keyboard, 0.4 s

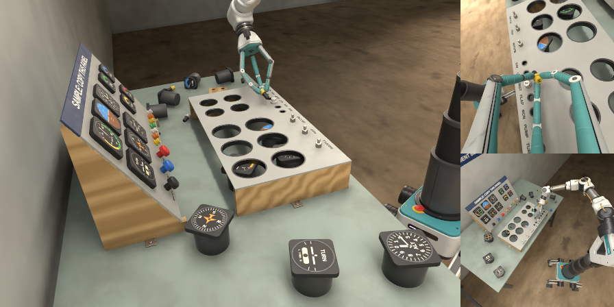R 69 460 1114, 19 73 -66, -80 51 32, 12, tips 0 -13 199, 11 6 199, -11 6 199. Base. Camera 1392, -4 53 85, 100 8 0

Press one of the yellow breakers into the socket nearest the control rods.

> d10 r2 s11 i1 q12 j14 x12
